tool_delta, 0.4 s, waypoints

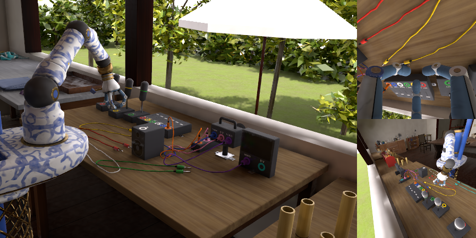R -291 507 1700, 28 95 -13, 11 10 99, 27, tips 0 -21 132, 19 11 133, -19 11 132. Base. Camera 1376, 1 31 95, 100 -5 0

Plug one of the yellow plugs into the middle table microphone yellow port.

R475494513507490445501t500500500i500500500m500500500 B500500501
